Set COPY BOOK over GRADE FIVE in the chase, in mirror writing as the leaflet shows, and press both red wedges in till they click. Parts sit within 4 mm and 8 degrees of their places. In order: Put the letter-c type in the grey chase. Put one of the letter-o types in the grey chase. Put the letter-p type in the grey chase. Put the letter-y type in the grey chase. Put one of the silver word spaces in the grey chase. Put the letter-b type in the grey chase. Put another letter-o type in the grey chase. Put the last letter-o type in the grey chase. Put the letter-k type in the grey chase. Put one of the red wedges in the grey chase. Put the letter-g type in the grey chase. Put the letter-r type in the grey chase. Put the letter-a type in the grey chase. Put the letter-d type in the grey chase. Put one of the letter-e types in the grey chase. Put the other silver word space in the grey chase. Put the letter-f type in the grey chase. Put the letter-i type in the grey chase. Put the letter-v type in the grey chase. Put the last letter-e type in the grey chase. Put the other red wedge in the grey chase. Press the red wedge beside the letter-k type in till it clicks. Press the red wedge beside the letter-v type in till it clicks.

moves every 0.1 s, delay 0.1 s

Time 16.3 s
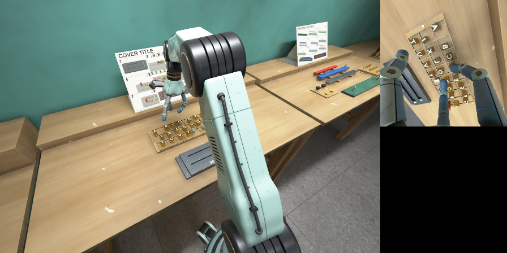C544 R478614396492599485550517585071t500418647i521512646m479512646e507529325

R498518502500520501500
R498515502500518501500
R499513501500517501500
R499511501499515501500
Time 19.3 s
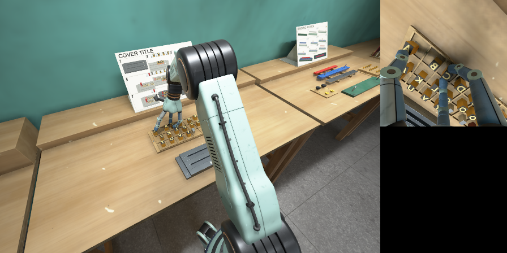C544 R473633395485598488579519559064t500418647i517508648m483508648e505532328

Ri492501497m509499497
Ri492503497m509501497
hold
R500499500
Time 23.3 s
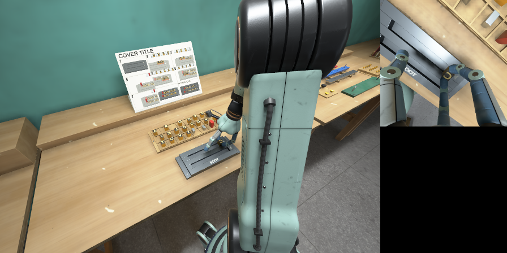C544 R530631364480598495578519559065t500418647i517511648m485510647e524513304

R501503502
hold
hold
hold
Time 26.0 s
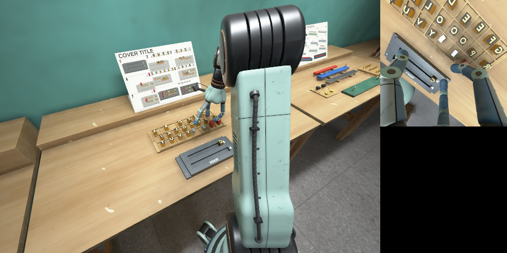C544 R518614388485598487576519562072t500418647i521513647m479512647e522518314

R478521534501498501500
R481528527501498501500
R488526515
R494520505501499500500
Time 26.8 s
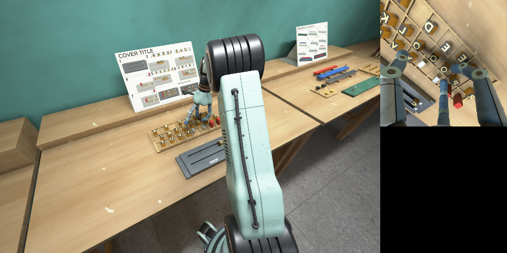C544 R508628401486598487574519564072t500418647i521513646m479512647e519530330

hold
hold
R498505497
R496510495500501500500
R495511495
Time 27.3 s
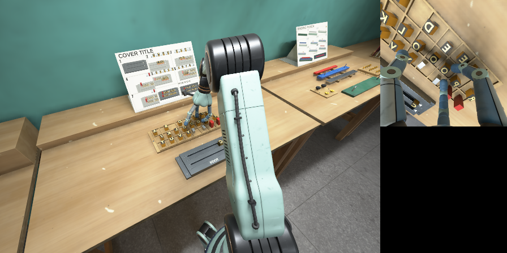C544 R507629400486598487574519564072t500418647i521513646m479512647e519530330

R497509497
R498506498
R499504499
hold
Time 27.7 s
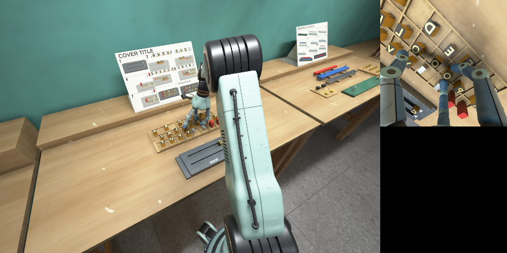C544 R506633399486598487575519564072t500418647i521513646m479512647e518531330

Ri500500501
Ri501500501
hold
Rm504498501
Ri497497501
Rm504497500
Rm504497499
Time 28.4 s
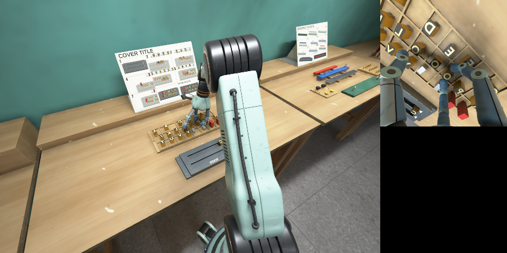C544 R506633399486598487575519564069t500418647i520511647m481511648e518531330

Ri498499500
Rm504498499
Ri498499500m505498498
Rm507497498
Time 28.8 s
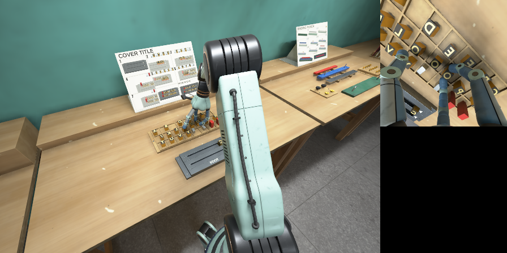C544 R506633399486598487575519564066t500418647i519510648m483509647e518531330

Rm508497497
hold
Rm506499498
Rm504500498
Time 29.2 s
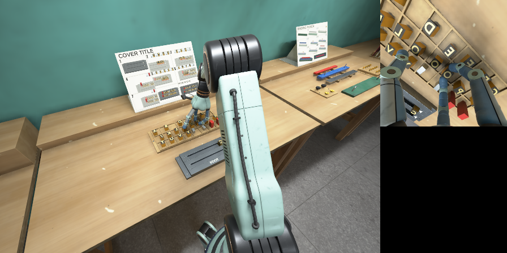C544 R506633399486598487575519564064t500418647i520509649m486507646e518531330

hold
R500499500
R500492498501501501500
R502485495502501501500
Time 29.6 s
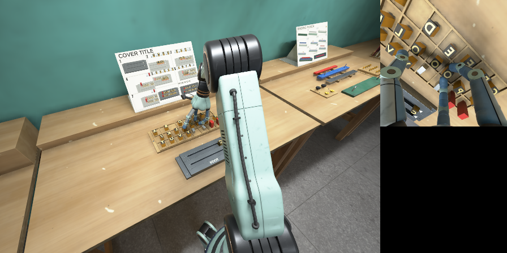C544 R506633399485598487575519564064t500418647i520509649m486508646e518531330

R509481484502502501500
R515482472503502502500
R520486463504503503500
R522491458504503503500
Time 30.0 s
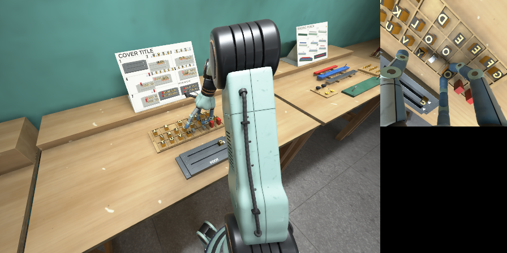C544 R511625391482598493576518562064t500418647i520509649m486508646e519523321

R523496456504503502500
R523498457504503502500
R523500458503503502500
R521501461503503502500
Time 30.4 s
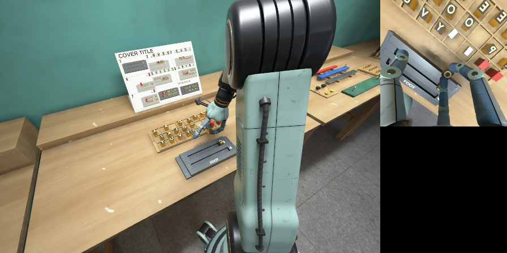C544 R520624372478598500578517560064t500418647i520509649m486508646e522513304

R515503471502502501500
R509503482501501500500
R505504492501501500500
R502503498
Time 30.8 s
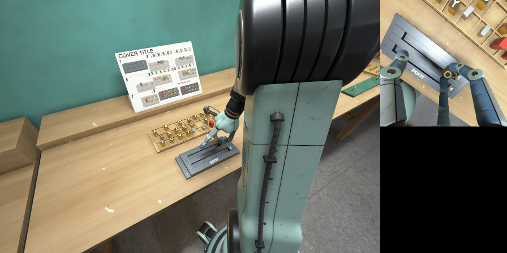C544 R526625361476597505580517558064t500418647i520509649m486508646e522510294

hold
hold
R500500500
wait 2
R501501500503499502500
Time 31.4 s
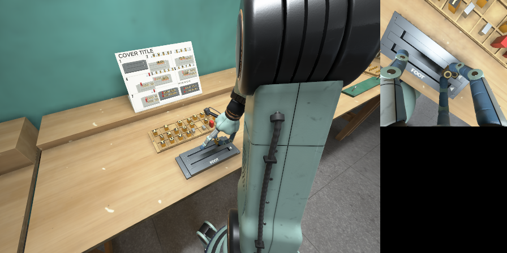C544 R526626361476597505580517558064t500418647i520509649m486508646e522510293

R502502499507498503500
R502503498509497504500
R502503498509497504500
R501505499506499503500
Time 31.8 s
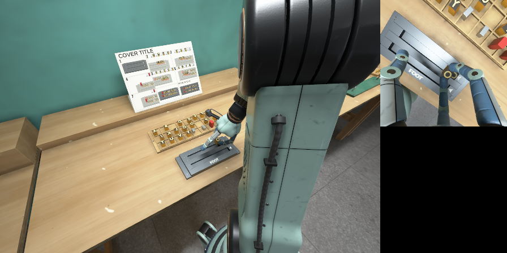C544 R527627361471595513577515562064t500418647i520509649m486508646e523509291

R500506500502500501500
R500507500
R500507500
R500505500
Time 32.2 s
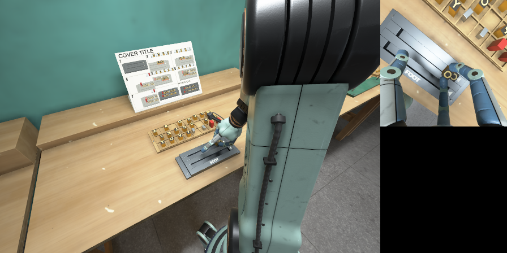C544 R527629361470594516577514563064t500418647i520509649m486508646e523509293

R500503500
R501501498
R502500497
R500501499496500498500
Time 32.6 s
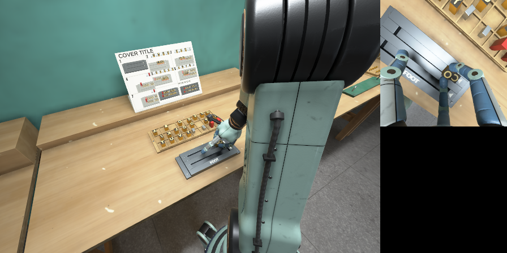C544 R527630361470594516577514563064t500418647i520509649m486508646e523509293

R498502502491500495500
R498503505488500493500
R499504505487500493500
R500504504492500496500
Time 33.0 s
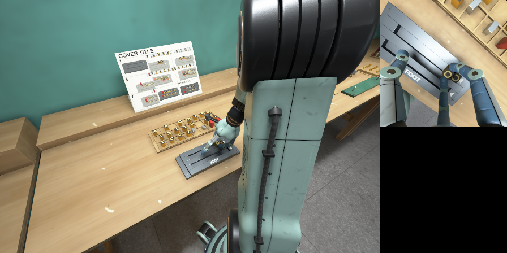C544 R527631361476597506577516561064t500418647i521509649m487508646e523511297

R500503503
hold
R500500500
hold
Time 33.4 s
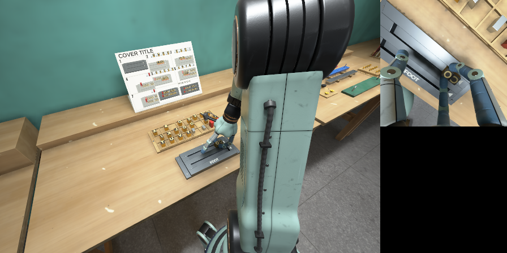C544 R527632362479598499578517560064t500418647i520509649m487508646e523512301

hold
Ri501506499m496502499
Ri500507499
Ri500508499
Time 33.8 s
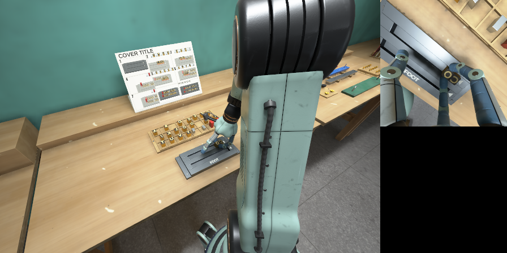C544 R527632362479598499578517560066t500418647i521511649m485508645e523512301

Ri502505499m496502500
Ri503500499m495503501
Ri502496499
Ri500495499m496502501
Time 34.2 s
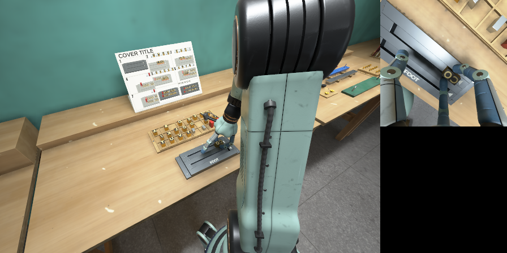C544 R527632362479598499578517560072t500418647i522516647m481511645e523512301

Rm495504502
Rm494504502
hold
Rm495504502
hold
R500500500m496503502
R500493500499498500500m497503502
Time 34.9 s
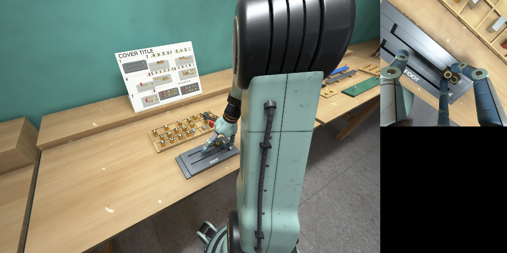C544 R527632362479598499578517560072t500418647i522512647m479513646e523512301

R500485502499495500500m498502502
R499473507499489499500m501499500
R497465513499483499500m502498499
R494465523499478499500m502498499
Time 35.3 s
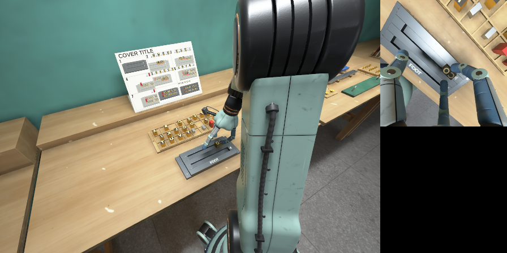C544 R527623364480598495570517569074t500418647i522512647m477514647e523511299

R493470532498475498500
R491477538498473498500m501499500
R490485543498472498500
R489494546498471498500
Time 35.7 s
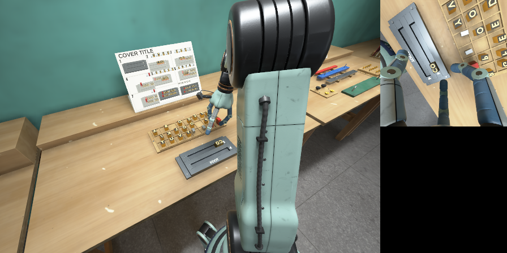C544 R523611380487598486536518592072t500418647i522512647m478513646e522516309

R489502546499471497500
R489512544500471497500
R490520540500473498500
R492529532500476498500
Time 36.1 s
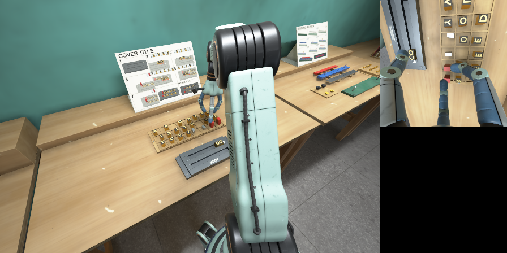C544 R519615399498598480495519598072t500418647i522512647m478512646e521528328

R495533522501479498500
R498528511501484499500
R500520503501489499500
R500512499
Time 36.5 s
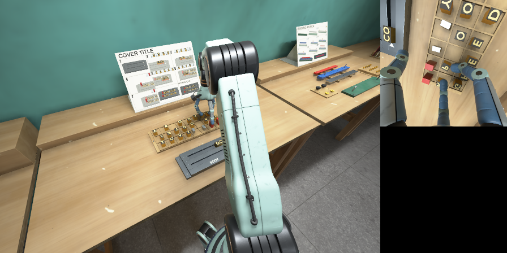C544 R518626405504598481473520594072t500418647i522512647m478512646e519535335

R500506498
hold
R500501500500500500500
hold
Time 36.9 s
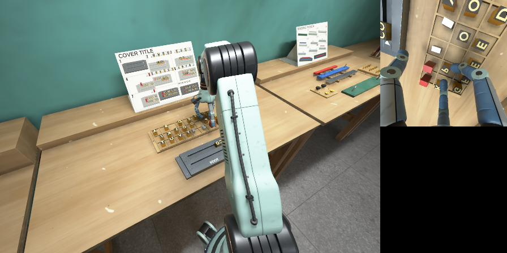C544 R518628404506598482470519594072t500418647i522512647m478512646e518535335

R500500500
R500499500
R500497501
R499495501500499500500
R499496500
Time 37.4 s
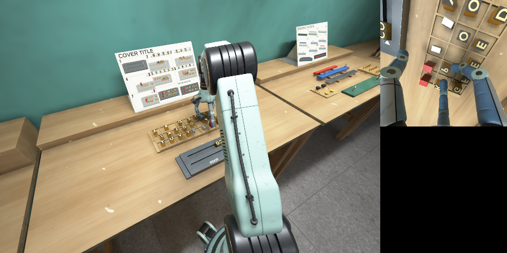C544 R518627405506598482470519594072t500418647i522512647m478512646e518535335

R500498500
R500500500
R500502499
R500502499
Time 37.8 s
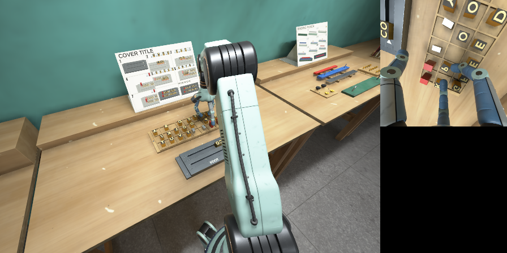C544 R518627405506598482470519593072t500418647i522512647m478512646e518535335

hold
hold
R501508497501500500500
R502514495
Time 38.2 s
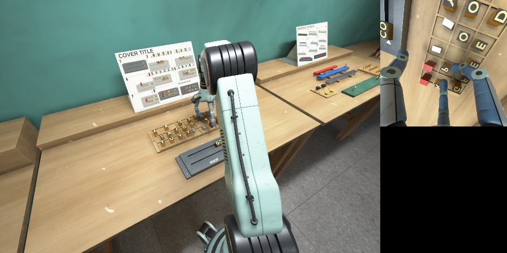C544 R518627404506598482470519593072t500418647i522512647m478512646e518535335

R501514495
R501510497
R501507498
R501504498
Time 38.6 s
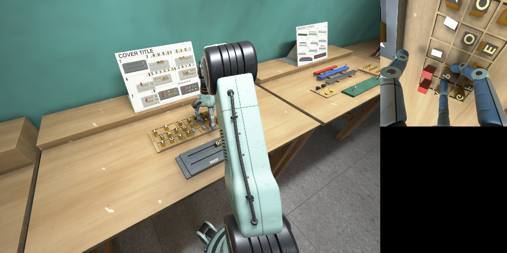C544 R519633402506598482470519593072t500418647i522512647m478512646e518535335

hold
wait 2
Ri496498501m504498501
hold
hold
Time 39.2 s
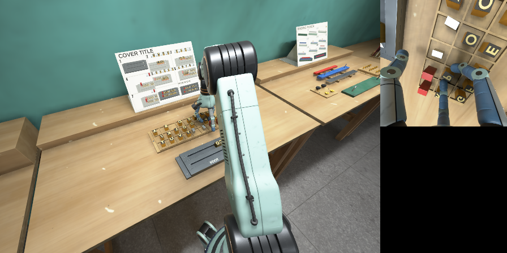C544 R519633402506598482470519593070t500418647i521512647m480512647e518535334

Ri495498500m505497500
Ri495497499m505497499
hold
Ri496498499m504498499
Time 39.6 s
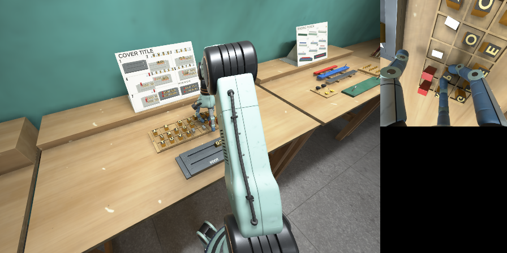C544 R519633402506598482470519593064t500418647i516510647m484509648e518535334

Ri495497498m506497498
Ri493497498m507497498
Rm508497497
Ri492499497m509498496
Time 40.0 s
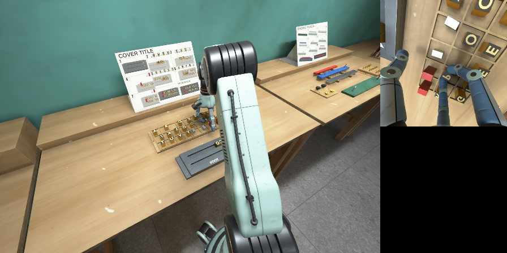C544 R519633402506598482470519593061t500418647i515507647m485508647e518535334

Ri491500497
R500499500i490500496m509499496
R499493500
R496488500
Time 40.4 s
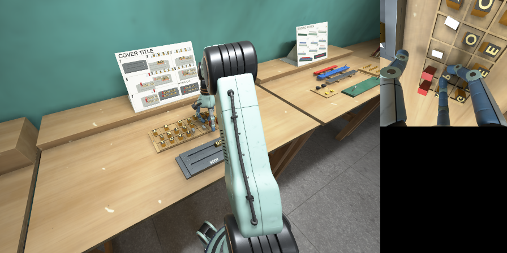C544 R519633402506598482470519593061t500418647i515508647m485508647e518534334

R487490500
R480496501
R481503502
R487508501
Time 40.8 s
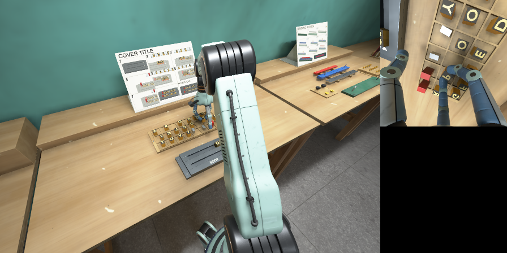C544 R513630402506598482469519593061t500418647i514508647m485508647e515535334

R494508500
R498505500
R500503500
R500503500
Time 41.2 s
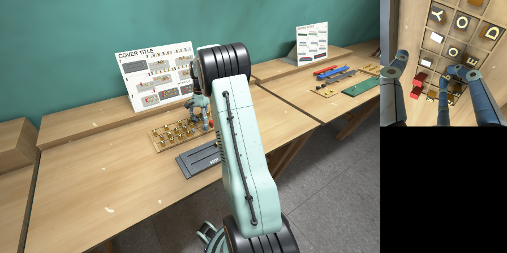C544 R510633403506598482470519593061t500418647i514508647m485508647e515536335

hold
hold
hold
Ri504502499m496502499
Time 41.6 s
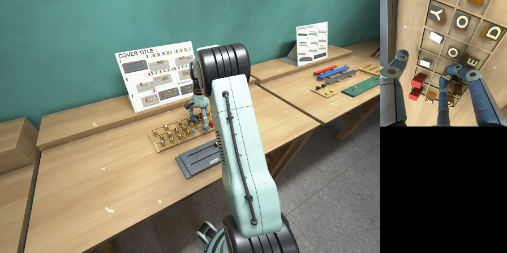C544 R510633403506598482470519593061t500418647i514508647m485508647e515536335

hold
hold
Ri504503500m496503500
Ri504503501m496503501
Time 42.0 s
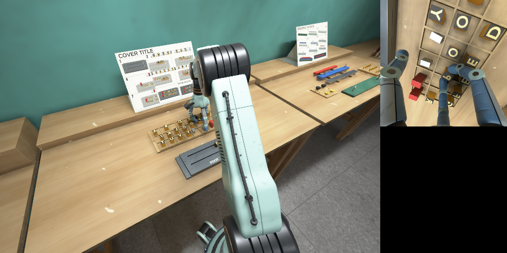C544 R510633403506598482470519593066t500418647i518510646m482509646e515536335

hold
Rm499501500
hold
hold
R500499500500501500500
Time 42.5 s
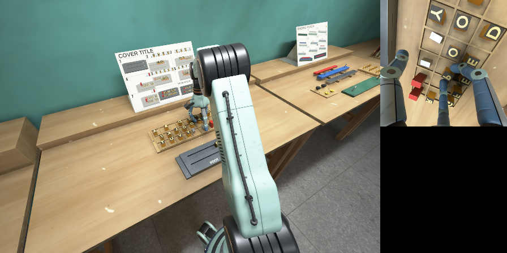C544 R510633403506598482470519593071t500418647i521512647m479512646e515536335

R500497500500503500500
R500495500500509500500
R499494500500515500500
R499493500500519500500
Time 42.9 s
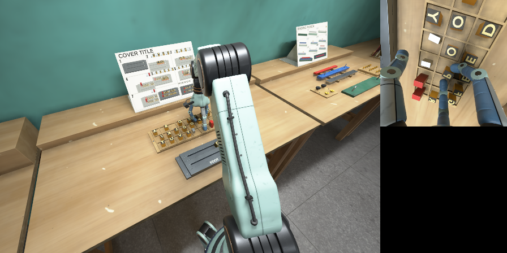C544 R510632402504598482479519596071t500418647i521512647m479512646e515535334

R499491500500522500500
R500490500500525501500
R500489500500527501500
R500490501500528500500
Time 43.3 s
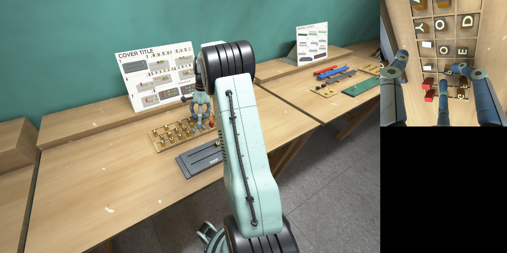C544 R510627402497598482518518597071t500418647i521512647m479512646e517533333

R501491501500529500500
R502493501500529501500
R503495501500529501500
R503498501499529501500
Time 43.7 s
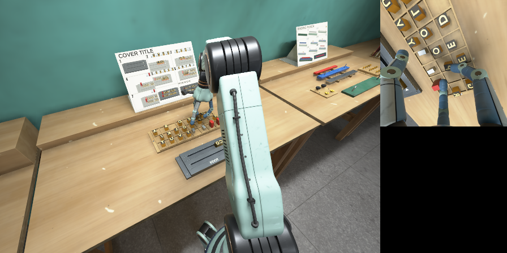C544 R510624403489598485557518580071t500418647i521512647m479512646e519531331

R503500501499528500500
R502503501500526500500
R501505501500524500500
R500505501500523500500
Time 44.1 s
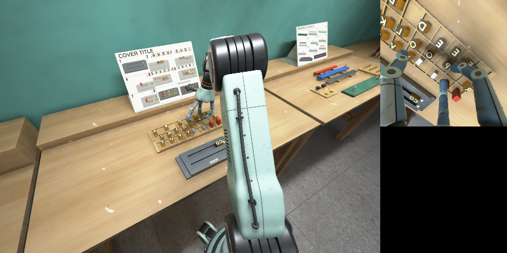C544 R511625404484598490584519551071t500418647i521512647m479512646e520530330

R499505501500520500500
R499504500501514501500
R499503500501509501500
R499503500500504500500
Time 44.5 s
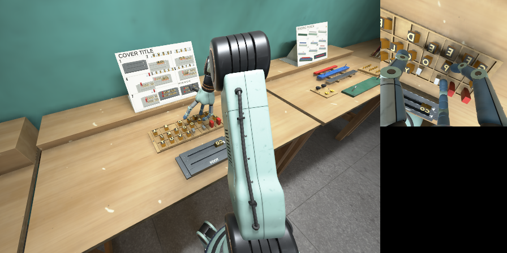C544 R510627404482598494593519531071t500418647i521512647m479512646e521529329

R499503500
R499502500
hold
hold
hold
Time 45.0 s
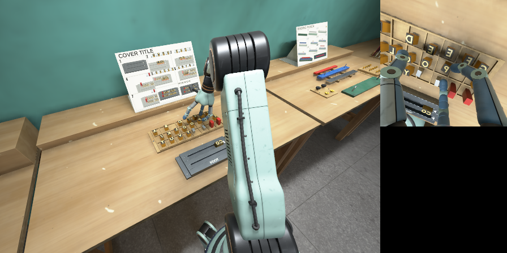C544 R510628404482598494593519530071t500418647i521512647m479512646e520529329

R499502501500508500500
R497503501500514500500
R496505500500510500500
R496507500
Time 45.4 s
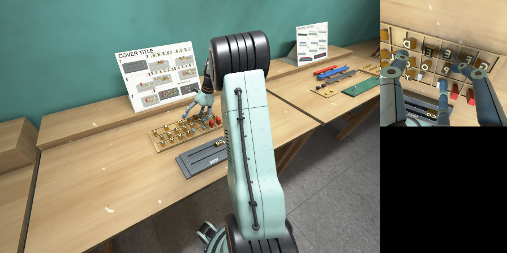C544 R509629404481598496596519518071t500418647i521512647m479512646e520529329

R497509500
R497509499
R497507499
R498504500
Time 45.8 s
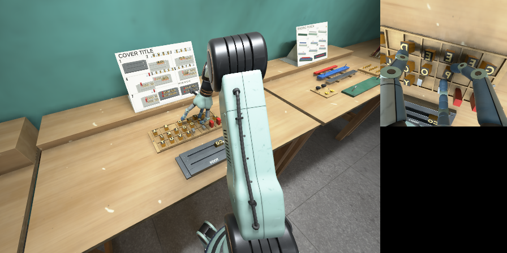C544 R507633404481598497597519517071t500418647i521512647m479512646e519530330

hold
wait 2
Ri496498500m504498501
hold
Ri495497500
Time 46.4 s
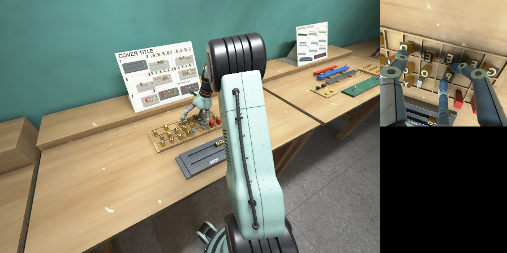C544 R507633404481598497597519517071t500418647i521512647m479512647e519530330

Ri496498499m504498499
Ri496497499
Ri494497498m505497498
Rm507497498
